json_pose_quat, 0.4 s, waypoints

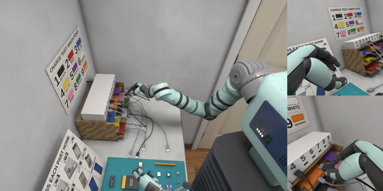R 452 -474 217, 80 -7 -59, -9 -100 0, 3, tips 13 28 105, 14 50 106, 6 37 53. L 453 -66 208, 3 -72 -69, -78 42 -47, 26, tips 13 -20 104, 18 -58 105, 4 -58 105. Base. Camera 509 192 875, -14 -69 -71, -98 19 0
{"right": {"position": [0.452, -0.474, 0.217], "rotation": [0.020, 0.890, -0.042, 0.453], "gripper": 0.003, "thumb": [0.013, 0.028, 0.105], "index": [0.014, 0.050, 0.106], "middle": [0.006, 0.037, 0.053]}, "left": {"position": [0.453, -0.066, 0.208], "rotation": [0.158, 0.400, -0.828, 0.358], "gripper": 0.026, "thumb": [0.013, -0.020, 0.104], "index": [0.018, -0.058, 0.105], "middle": [0.004, -0.058, 0.105]}, "base": [0.000, 0.000, 0.000]}

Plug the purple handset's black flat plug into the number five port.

{"right": {"position": [0.497, -0.483, 0.202], "rotation": [0.025, 0.878, -0.117, 0.463], "gripper": 0.000, "thumb": [0.014, 0.037, 0.102], "index": [0.014, 0.041, 0.103], "middle": [0.005, 0.037, 0.054]}, "left": {"position": [0.453, -0.067, 0.208], "index": [0.018, -0.059, 0.105], "middle": [0.004, -0.057, 0.105]}, "base": [0.000, 0.001, 0.000]}
